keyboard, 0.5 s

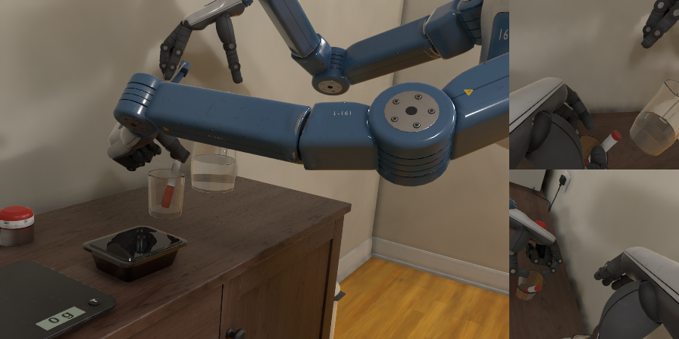R -115 92 1275, 0 100 0, -98 0 -21, 136, tips 21 -15 175, 30 148 177, 6 149 178, -18 150 173, -40 147 146. L -169 262 1128, 42 64 64, 83 0 -55, 18, tips 24 -38 155, 25 -93 157, 9 -63 96, -14 -59 84, -31 -57 77. Camera 392, 2 24 97, 100 -7 0

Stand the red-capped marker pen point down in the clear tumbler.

L> a24 r77 s37 z26 thumb -2 15 21 index -2 -16 21 middle 0 1 8 ring 0 1 9 little -1 -1 5
